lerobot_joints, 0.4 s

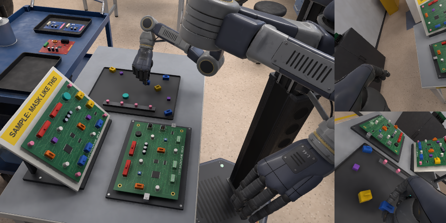R joints 28 11 21 91 34 -109 -96, 358 -339 41, 0 0 -100, 55 84 0, 5, tips 15 32 124, 16 61 125, 6 44 73, -10 40 65, -21 39 58. L joints -11 104 84 127 -72 -102 -114, 328 381 308, 0 0 -100, -100 0 0, 96, tips 15 12 123, 21 -106 124, 4 -106 125, -13 -107 122, -28 -104 102. Torso joints 708. Base. Camera 596 540 751, -26 -66 -70, -94 33 4
{"right_j1.pos": 28.0, "right_j2.pos": 10.9, "right_j3.pos": 20.7, "right_j4.pos": 91.3, "right_j5.pos": 33.8, "right_j6.pos": -108.7, "right_j7.pos": -95.9, "right_grip.pos": 6, "right_thumb_x.pos": 15.3, "right_thumb_y.pos": 32.1, "right_thumb_z.pos": 123.9, "right_index_x.pos": 15.8, "right_index_y.pos": 61.4, "right_index_z.pos": 125.0, "right_middle_x.pos": 5.9, "right_middle_y.pos": 43.7, "right_middle_z.pos": 72.7, "right_ring_x.pos": -9.9, "right_ring_y.pos": 40.0, "right_ring_z.pos": 64.8, "right_little_x.pos": -21.4, "right_little_y.pos": 39.4, "right_little_z.pos": 58.3, "left_j1.pos": -10.5, "left_j2.pos": 104.4, "left_j3.pos": 84.0, "left_j4.pos": 126.7, "left_j5.pos": -71.6, "left_j6.pos": -102.2, "left_j7.pos": -113.9, "left_grip.pos": 100, "left_thumb_x.pos": 15.1, "left_thumb_y.pos": 12.0, "left_thumb_z.pos": 123.1, "left_index_x.pos": 21.1, "left_index_y.pos": -105.7, "left_index_z.pos": 124.2, "left_middle_x.pos": 4.0, "left_middle_y.pos": -106.2, "left_middle_z.pos": 125.3, "left_ring_x.pos": -12.5, "left_ring_y.pos": -106.9, "left_ring_z.pos": 121.5, "left_little_x.pos": -28.1, "left_little_y.pos": -104.4, "left_little_z.pos": 102.2, "t1.pos": 708.0, "forward.pos": 0.0, "left.pos": 0.0, "turn_left.pos": 0.0}

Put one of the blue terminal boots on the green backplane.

{"right_j1.pos": 15.0, "right_j2.pos": -6.2, "right_j3.pos": 13.0, "right_j4.pos": 112.9, "right_j5.pos": 34.1, "right_j6.pos": -88.9, "right_j7.pos": -59.6, "right_grip.pos": 4, "right_thumb_x.pos": 15.4, "right_thumb_y.pos": 32.9, "right_thumb_z.pos": 123.6, "right_index_x.pos": 15.7, "right_index_y.pos": 60.8, "right_index_z.pos": 124.8, "right_middle_x.pos": 5.8, "right_middle_y.pos": 43.1, "right_middle_z.pos": 73.0, "right_ring_x.pos": -9.9, "right_ring_y.pos": 40.1, "right_ring_z.pos": 65.6, "right_little_x.pos": -21.2, "right_little_y.pos": 39.4, "right_little_z.pos": 58.2, "left_j1.pos": -10.6, "left_j2.pos": 104.4, "left_j3.pos": 84.0, "left_j4.pos": 126.7, "left_j5.pos": -71.6, "left_j6.pos": -102.2, "left_j7.pos": -113.9, "left_grip.pos": 100, "left_thumb_x.pos": 15.1, "left_thumb_y.pos": 12.0, "left_thumb_z.pos": 123.1, "left_index_x.pos": 21.1, "left_index_y.pos": -105.7, "left_index_z.pos": 124.2, "left_middle_x.pos": 4.0, "left_middle_y.pos": -106.2, "left_middle_z.pos": 125.3, "left_ring_x.pos": -12.5, "left_ring_y.pos": -106.9, "left_ring_z.pos": 121.5, "left_little_x.pos": -28.1, "left_little_y.pos": -104.4, "left_little_z.pos": 102.2, "t1.pos": 707.9, "forward.pos": 0.0, "left.pos": 0.0, "turn_left.pos": 0.0}
